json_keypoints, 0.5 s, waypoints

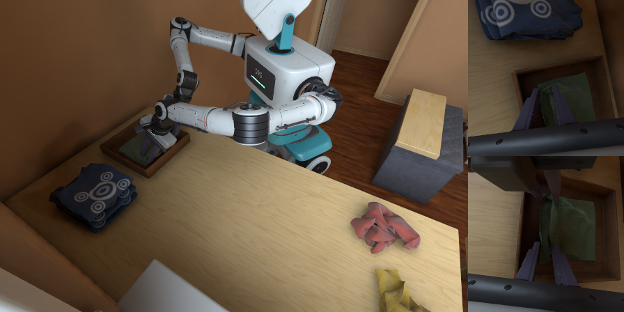R 503 -87 43, 44 -1 -90, 47 -85 24, 28. L 603 -14 45, 42 -28 -86, 43 -78 46, 29. Base. Camera 571 707 690, -29 -64 -71, -91 42 0
{"right": {"points": [450.2, -85.9, 150.1, 492.1, -66.4, 36.9, 514.6, -107.0, 48.3]}, "left": {"points": [553.2, 19.8, 148.7, 613.6, -32.8, 56.1, 592.7, 4.9, 33.8]}, "base": [0.0, 0.0, 0.000]}

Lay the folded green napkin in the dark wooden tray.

{"right": {"points": [416.3, -67.6, 259.5, 458.3, -48.3, 146.2, 480.8, -88.8, 157.7]}, "left": {"points": [516.3, 48.6, 256.5, 576.5, -4.0, 163.7, 555.6, 33.7, 141.5]}}
